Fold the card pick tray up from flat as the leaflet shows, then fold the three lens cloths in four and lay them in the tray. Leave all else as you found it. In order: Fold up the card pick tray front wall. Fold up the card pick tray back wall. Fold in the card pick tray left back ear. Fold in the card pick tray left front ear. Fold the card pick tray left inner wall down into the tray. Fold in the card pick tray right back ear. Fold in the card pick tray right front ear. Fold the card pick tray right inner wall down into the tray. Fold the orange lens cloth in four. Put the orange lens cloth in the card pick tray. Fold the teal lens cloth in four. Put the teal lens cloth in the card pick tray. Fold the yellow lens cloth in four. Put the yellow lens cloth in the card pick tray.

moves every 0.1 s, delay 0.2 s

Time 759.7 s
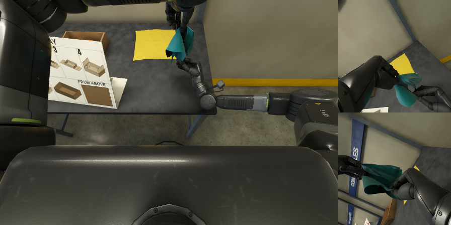C567 R511602356412469536538500593000t513543624i522548625m504548626r487547622l472549609e605585292 L510571364498598518508518402000t515462625i521449626m503449626r487453622l472451609e433529319 E500566

R517488501500493488500t505528487i497483492m501490495 L468515496500501494500t504470486i498519492m500509495
R515487500500492487500t505525488i497485493m501491495 L469516495500501494500t503472488i498517493m498509495
R516488499500493487500t505523490i497486494m501492496 L474519496500500494500t503474489i499516493m500508495
R517487500500493486500t504521491 L479523496500500493500t503476490i499515494m500507496e471515493
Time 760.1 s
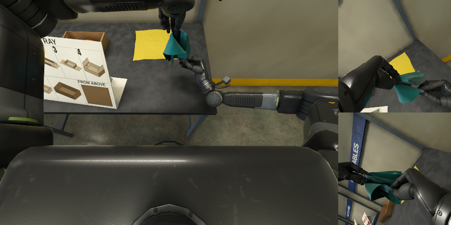C567 R514600356408477531532497595000t513543624i522548625m503548626r487547622l472549609e610579290 L503574363503598518508517402000t514463625i521449626m504448626r487453622l472451609e424532319 E500566

R517488500500494486500t504520491i497487494 L483525496501500492500t504477491e474519493
R516487500500494486500t504520492i495489495m502493496 L484523496501500493500t505478492i503514495e474517492
R515487499500495486500t504519492 L489517497501500494500t504486495i504507498m500500498r500494501l499494501
R514484499501495487500 L494506499501500495500t502502498i502491500m500488499r500487501l498484501
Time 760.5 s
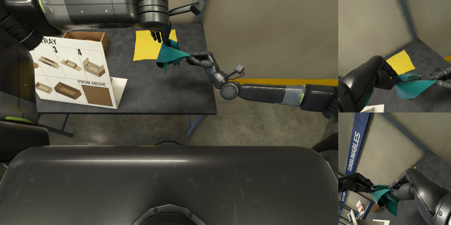C567 R521596356403494522522492597000t513543624i523549625m502548626r487546622l472549609e619568285 L495583362512598518509517402000t512463625i517449626m504448626r487453622l472451609e413538316 E500566

R513484499501495487500t505518493 L498502499500501496500t500514499i500481500m500481500r499479501l500476500
R511482498501495487500 L499499500500501497500t499517500i499479499m501485500r500481499l501483499
R510480498501495487500 L499499500500501497500t498516500i500484499m500489500r501488499
R508480498501496487500t504517493 L499500499501500496500t499506500i500494499r501493499l501495499
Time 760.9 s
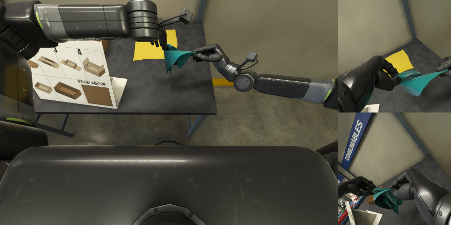C567 R526592356402512515514489598000t512543624i522550625m502549626r487547622l472549609e624560280 L493587362519596519510517402011t517466624i521442626m504438625r487441623l470437610e408543314 E500566

R508481498502496486500e507481490 L496498497500500493500t500501500i500499500
R507481497502496486500 L494496496500500490500
R507481498502497486500m502493497e506488490 L492494495499499488500
R507480497502497486500e504496488 L492494495499499488500t500499500
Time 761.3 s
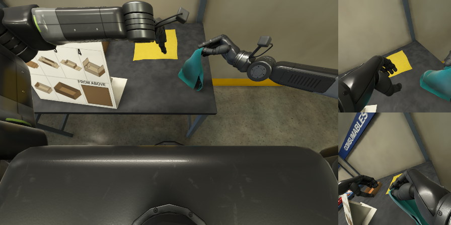C567 R530586356405529510506486599000t512543624i522550625m502549626r487546622l472549609e627553276 L493587362524595519510517402038t515480624i521427625m504427625r487427622l472426609e405544313 E500566

R507480497502497486500e504495490 L492494494499499488500
R508481497502498486500e504493491 L493495494499499488500t500497500i500502500m500502500r500503500l500503500
R507480497502498486500 L496497493500500487500i500501500m501500500
R507481497502499485500 L498502492500500488500t501492499i500504500m500502500r500503500
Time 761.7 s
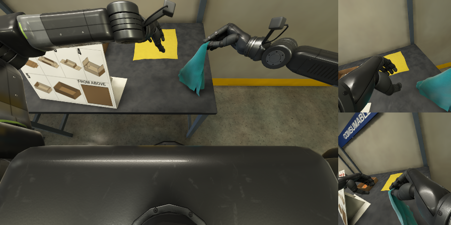C567 R534579355411546507499483599000t513543624i522550625m503549626r487547622l472549609e629549272 L491585360538591518514514402037t515479624i521428625m504427625r487427622l472425609e398547309 E500566

R507481497502499485500 L500504490500500488500t500501500i501500500m500500501
R506481497502499485500 L501503490500499488500t500495499i500503499m500502500
R504480497502499485500 L501504489500499488500t499502501i500501500
R501479497503499485500 L501504490501500488500t500497500i500502500
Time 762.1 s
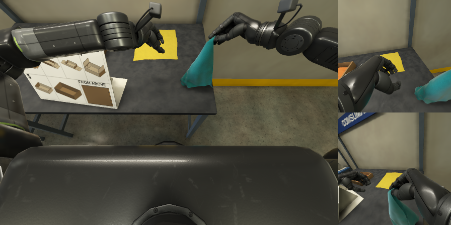C567 R537574354422562507494481598000t513543624i522550625m503549626r487547622l472549609e630546270 L491586358552583518516511402029t516474624i521430625m504429625r487430621l472428609e392553305 E500566

R499478497503499485500 L501504490501500488500t501492498i500505499m500503499
R498479497503499484500 L501505490501500489500t500502500i500499500m500501500
R498478498503500484500 L501505490500499489500
R498479498504500484500 L501504491500499489500
